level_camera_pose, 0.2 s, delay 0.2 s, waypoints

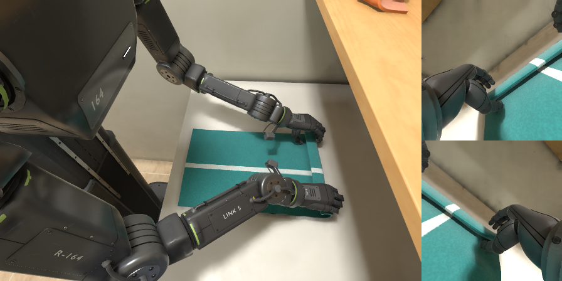R 269 564 198, 46 89 3, 89 -46 -9, 37, tips 13 15 104, 18 65 105, 3 64 105, -10 62 102, -24 64 92. L 289 563 390, 45 89 -13, -88 46 11, 39, tips 13 -14 104, 18 -65 105, 4 -65 105, -11 -63 102, -24 -63 92. Base. Camera 1390, -4 81 58, 100 5 0
R567641300546589503589454491037t500500500i500500500m500500500r500500500l500500500 L572641348545589487412546511039t500500500i500500500m500500500r500500500l500500500 B500500500

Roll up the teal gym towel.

R568636301512599508599488500037t500499500i500499500m500500501r500503500l501502500 L572636346510599490403511520037i500501500m500501500r500499500l501497499
